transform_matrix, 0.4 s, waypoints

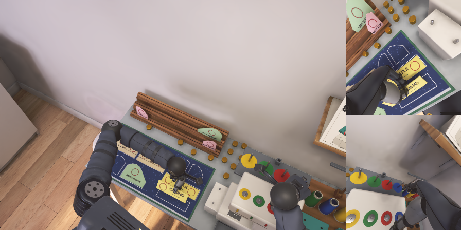R 599 -146 1108, 0 0 -100, 100 0 0, 96, tips 15 -12 123, 21 106 124, 4 106 125, -13 107 122, -28 104 102. L 374 167 813, -52 -17 -84, -77 -34 54, 0, tips 15 -40 124, 24 -51 125, 6 -52 125, -10 -43 56, -22 -42 51. Camera 115 -189 2085, 32 45 -83, 80 -60 -2
right matrix: 0.000 1.000 0.000 0.599 1.000 0.000 0.000 -0.146 0.000 0.000 -1.000 1.108; gripper: 0.096; thumb: 0.015 -0.012 0.123; index: 0.021 0.106 0.124; middle: 0.004 0.106 0.125; ring: -0.013 0.107 0.122; little: -0.028 0.104 0.102
left matrix: 0.377 -0.769 -0.516 0.374 -0.925 -0.341 -0.167 0.167 -0.047 0.541 -0.840 0.813; gripper: 0.000; thumb: 0.015 -0.040 0.124; index: 0.024 -0.051 0.125; middle: 0.006 -0.052 0.125; ring: -0.010 -0.043 0.056; little: -0.022 -0.042 0.051

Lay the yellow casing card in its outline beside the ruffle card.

right matrix: 0.015 1.000 0.000 0.599 1.000 -0.015 0.000 -0.147 0.000 0.000 -1.000 1.108
left matrix: 0.373 -0.727 -0.576 0.356 -0.927 -0.318 -0.199 0.143 -0.039 0.608 -0.793 0.805; thumb: 0.017 -0.055 0.118; index: 0.021 -0.043 0.122; middle: 0.005 -0.043 0.121; ring: -0.011 -0.043 0.055; little: -0.021 -0.041 0.052
